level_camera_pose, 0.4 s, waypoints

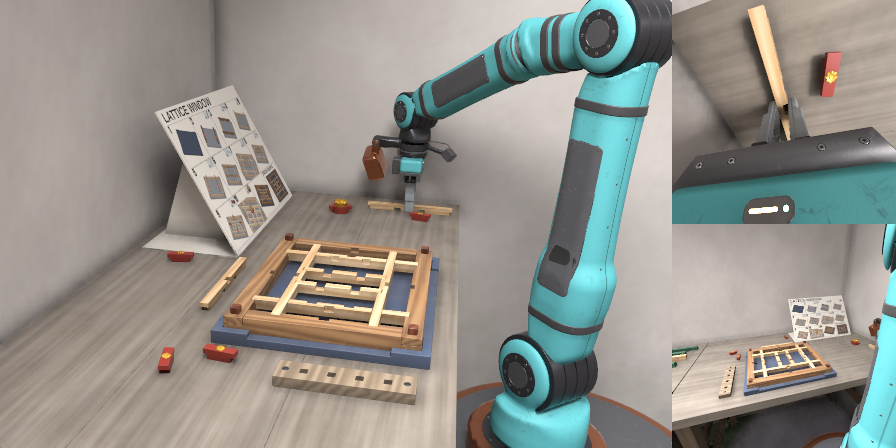R 189 450 1473, 0 100 0, -19 0 -98, 13. Camera 1264, 1 32 95, 100 -4 0
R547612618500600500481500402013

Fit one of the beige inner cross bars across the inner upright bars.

R546601615500600500477500403000
